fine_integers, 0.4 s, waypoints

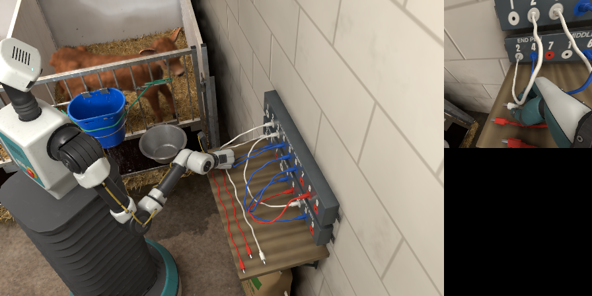R 521 -294 53, 46 51 -72, 72 -69 -3, 2, tips 16 34 124, 16 57 126, 7 45 63, -10 41 57, -21 41 52. Base. Camera -338 -1050 1350, 50 45 -74, 62 -79 -5
52140,-29365,5262,-24508,-10222,-9605,196,1555,3397,12429,1611,5721,12621,683,4465,6305,-1014,4144,5694,-2142,4090,5162,0,0,0

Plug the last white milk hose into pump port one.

48333,-27471,10267,-25515,-5758,-9893,0,1954,6875,10838,2308,2101,10720,680,4530,6286,-1021,4277,5555,-2142,4190,5062,7,-16,-1
